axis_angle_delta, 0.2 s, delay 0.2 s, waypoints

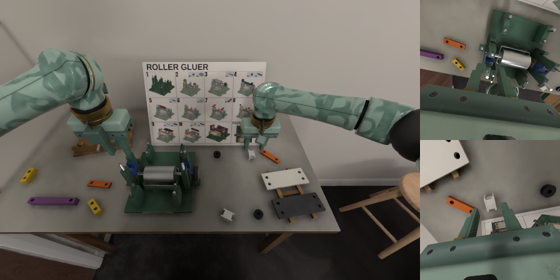R 555 -155 55, 0 0 -100, 0 100 0, 44. L 449 235 174, 1 0 -100, 1 -100 0, 30. Base. Head 0 49. Camera 167 0 535, 66 0 -75, 0 -100 0

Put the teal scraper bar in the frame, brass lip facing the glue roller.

right position: 0.0 0.0 0.0; rotation: 0.62 0.78 -0.01 0.3
left position: 6.3 3.4 0.4; rotation: -0.68 0.68 0.27 0.7
base: -0.1 0.0 0.0
head: -0.7 0.1
